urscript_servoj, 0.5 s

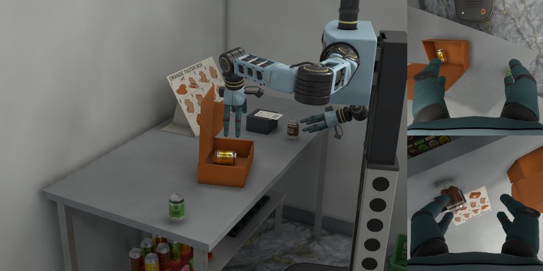R joints -28 73 -80 119 -86 -87 70, 161 -303 95, 92 -5 -40, 22 89 39, 86, tips 19 -51 131, 19 51 131, -19 51 131, -19 -51 131. L joints 113 81 -110 124 -74 80 132, 381 257 312, 0 -26 -97, 1 97 -26, 112, tips 19 66 131, 19 -66 131, -19 -66 131, -19 66 131. Torso joints 793. Base. Camera 126 1829 922, 21 -90 -38, -98 -22 0
servoj([-0.4973, 1.2744, -1.3924, 2.0810, -1.5096, -1.5144, 1.2288]) # right
rq_move(59) # right
set_thumb([0.019, -0.051, 0.131]) # right
set_index([0.019, 0.051, 0.131]) # right
set_middle([-0.019, 0.051, 0.131]) # right
set_ring([-0.019, -0.051, 0.131]) # right
servoj([1.9710, 1.4051, -1.9156, 2.1714, -1.2942, 1.3981, 2.2974]) # left
rq_move(0) # left
set_thumb([0.019, 0.066, 0.131]) # left
set_index([0.019, -0.066, 0.131]) # left
set_middle([-0.019, -0.066, 0.131]) # left
set_ring([-0.019, 0.066, 0.131]) # left
set_torso([0.793])
set_base([0.000, 0.000, 0.0000])

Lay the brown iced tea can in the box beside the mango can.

servoj([-0.5489, 1.4349, -1.4304, 1.9573, -1.5940, -1.5385, 1.0401]) # right
servoj([1.9713, 1.4058, -1.9156, 2.1723, -1.2954, 1.3983, 2.2977]) # left
set_base([0.000, 0.000, -0.0005])
